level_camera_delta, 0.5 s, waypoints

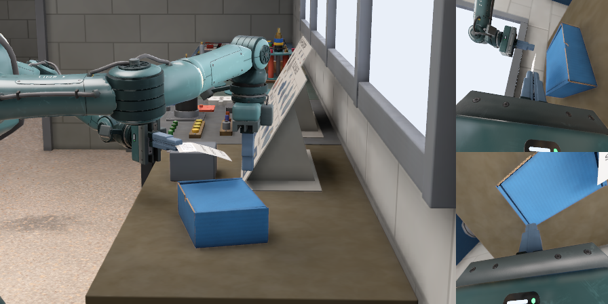R 37 354 1380, -1 100 1, 14 -1 99, 0. L -111 356 1552, 72 2 -69, -1 100 2, 0. Base. Camera 1305, 0 23 97, 100 0 0

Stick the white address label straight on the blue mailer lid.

R499500500500500500504 L537534411499506499504 B500500500
